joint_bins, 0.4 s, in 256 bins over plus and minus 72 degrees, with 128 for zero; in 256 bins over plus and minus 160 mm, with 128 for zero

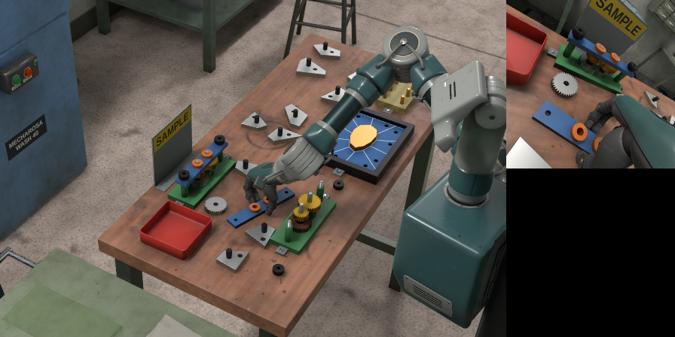R joints 108 24 -124 113 -124 67 -70, 527 -18 14, -1 1 -100, 99 -16 -2, 34, tips 15 22 124, 23 70 125, 6 72 124, -10 43 57, -22 41 51. Torso joints 641. Base. Camera -361 1112 1347, 48 -59 -65, -76 -65 3

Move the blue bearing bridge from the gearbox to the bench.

129 128 128 128 129 128 127 123 128 129 128 128 132 128 129 130 128 128 128 131 129 127 131 128 128 128 128
